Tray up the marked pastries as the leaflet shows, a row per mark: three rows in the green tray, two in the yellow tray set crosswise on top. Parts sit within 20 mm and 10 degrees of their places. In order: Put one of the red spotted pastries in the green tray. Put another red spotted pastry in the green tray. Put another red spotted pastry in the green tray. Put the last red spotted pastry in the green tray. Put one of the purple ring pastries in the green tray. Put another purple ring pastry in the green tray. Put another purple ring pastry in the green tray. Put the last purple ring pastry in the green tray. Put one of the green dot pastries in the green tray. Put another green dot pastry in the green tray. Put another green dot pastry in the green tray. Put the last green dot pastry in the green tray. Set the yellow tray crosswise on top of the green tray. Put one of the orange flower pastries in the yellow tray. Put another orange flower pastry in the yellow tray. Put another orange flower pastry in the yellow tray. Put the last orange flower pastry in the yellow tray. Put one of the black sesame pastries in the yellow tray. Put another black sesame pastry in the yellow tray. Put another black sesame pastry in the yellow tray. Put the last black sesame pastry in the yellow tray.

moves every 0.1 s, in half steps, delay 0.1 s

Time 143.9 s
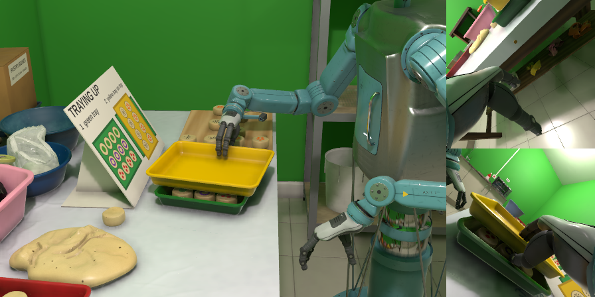C522 R503650601482583447475444421033t515523624i521571625m504572625e582631666 L563685518500600500600500503096t515512623i521394624m504394625e652622486

R506470519
R510452527
R509438524
R506442515
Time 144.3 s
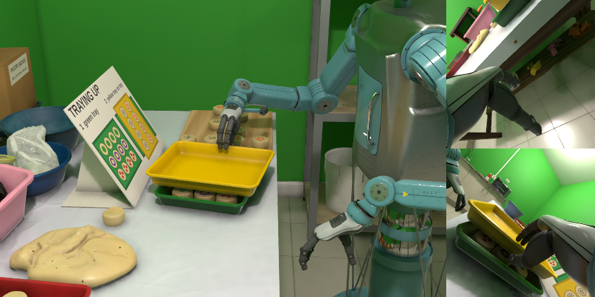C522 R504643605482583447475444421034t515523624i521571625m504572625e582628671 L563685518500600500600500503096t515512623i521394624m504394625e652622486

R502458507
R501478504
hold
R500498500
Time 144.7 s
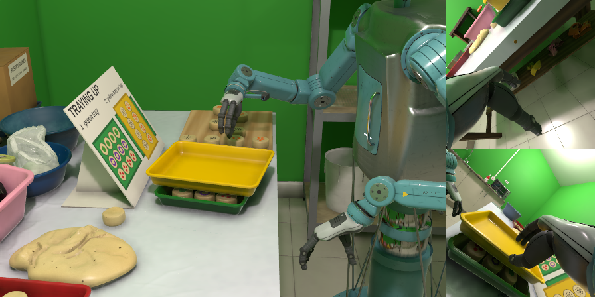C522 R505635607482583447475444421034t515523624i521571625m504572625e581627673 L563685518500600500600500503096t515512623i521394624m504394625e652622486

hold
hold
R503500516506506496500t500494500i500506500m500505500e508500507
R507498534511514491500t500488500i500511500m500511500
R511498548515522488500t500484500i500515500m500515500
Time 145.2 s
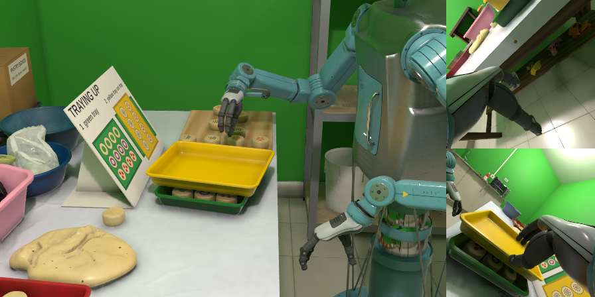C522 R506635612482586452468449420050t515515624i521579626m504580626e583627675 L563685518500600500600500503096t515512623i521394624m504394625e652622486

R513500555518526485500i500512500m500512500
R512500557520528484500t500493500
R511500554520530484500
R510502552518530485500
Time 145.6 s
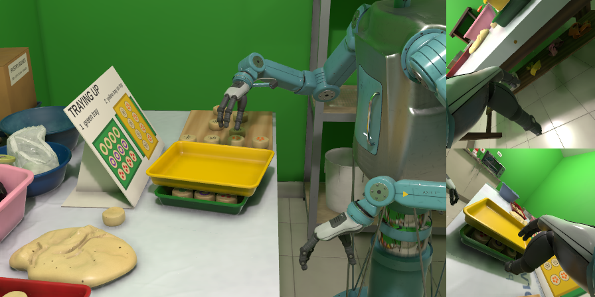C522 R508635623483593467448463423068t515505624i521589626m504589626e588623684 L563685518500600500600500503096t515512623i521394624m504394625e652622486

R510506550519528483500
R509510548520528484500
R509514548520530484500
R509524548520530484500
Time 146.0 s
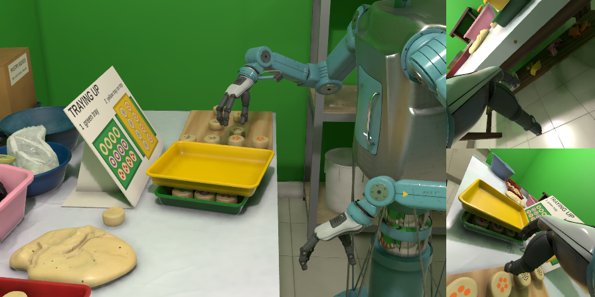C522 R511638635491599486427484434069t515505624i521589626m504589626e591619690 L563685518500600500600500503096t515512623i521394624m504394625e652622486

R508534545520528484500
R505542534518524485500
R503544522515522488500e504512489
R502538511509514492500
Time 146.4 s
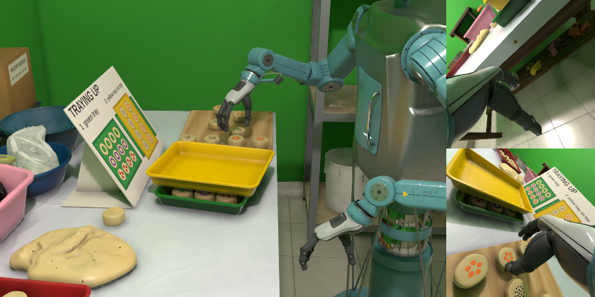C522 R512646642499600498416498446069t515505624i521589626m504589626e592619690 L563685518500600500600500503096t515512623i521394624m504394625e652622486

R502530505
R500516500502500501500
hold
R500500500
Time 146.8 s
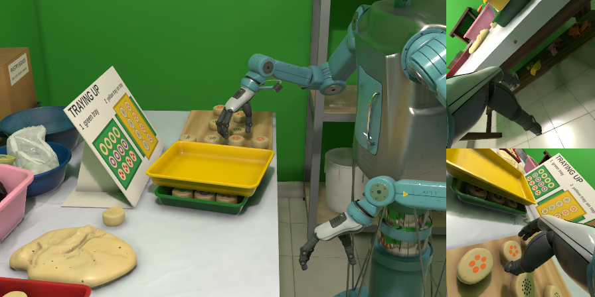C522 R512650643500600500415499447069t515505624i521589626m504589626e593620689 L563685518500600500600500503096t515512623i521394624m504394625e652622486

hold
R500504500
R499522497
R497540497
R496536499
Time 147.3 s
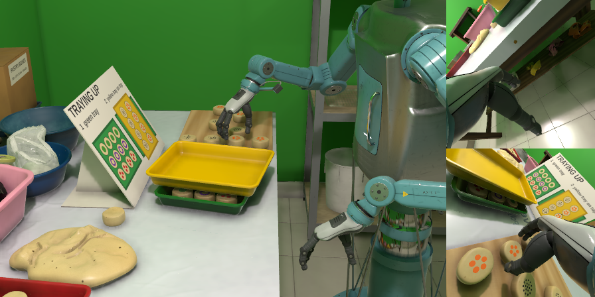C522 R512654642500600500415500447069t515505624i521589626m504589626e594622688 L563685518500600500600500503096t515512623i521394624m504394625e652622486

R498522499
R500510500
hold
hold
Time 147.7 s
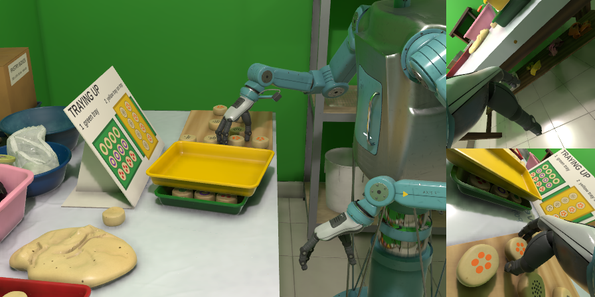C522 R512657642500600500415500447069t515505624i521589626m504589626e595622687 L563685518500600500600500503096t515512623i521394624m504394625e652622486

hold
Rt500507500i500495500m500494500
Rt500513500i500490500m500489500
Rt500513500i500489500m500488500
Rt500511500i500489500m500488500
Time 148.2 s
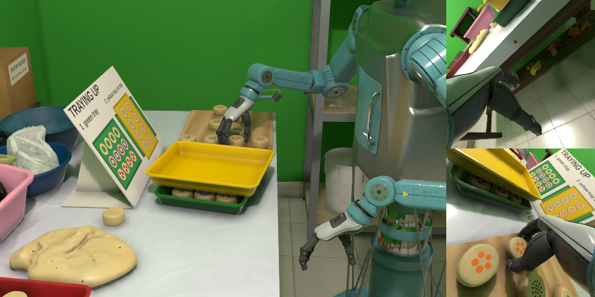C522 R512657642499600500415499447049t515515624i521579626m504579626e595622687 L563685518500600500600500503096t515512623i521394624m504394625e652622486

Rt500499500i500498500m500499500
Rt500503500m500500499
Rt501509499i500498499m500499499
Ri500496499m500498499
R500488500t501510499i499494499m500495499
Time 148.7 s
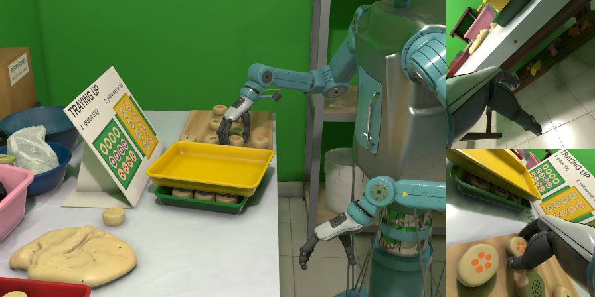C522 R512657642500600500415500447048t515516624i521579625m504579626e595622687 L563685518500600500600500503096t515512623i521394624m504394625e652622486

R500466500t500509499i499493499
R500440494m500495499
R501418484500502500500
R504416463t500509499i500495500
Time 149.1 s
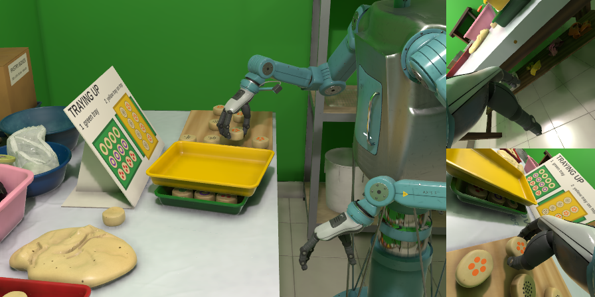C522 R512645641499600500415499448045t515517624i521577625m504577625e591620689 L563685518500600500600500503096t515512623i521394624m504394625e652622486

R508428439501502498500
R512452417501504498500
R512476405t500509498i500494499m500496499
R511492400498502499500
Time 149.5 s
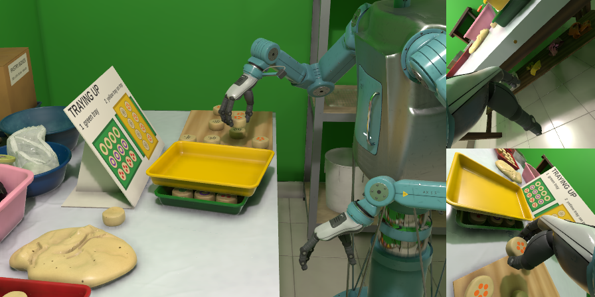C522 R514634622500600500413500450043t515518624i521576625m504576625e580621681 L563685518500600500600500503096t515512623i521394624m504394625e652622486

R512496398498502499500
R514498397500504500500e465524418
R514500397
R514502399499502502500
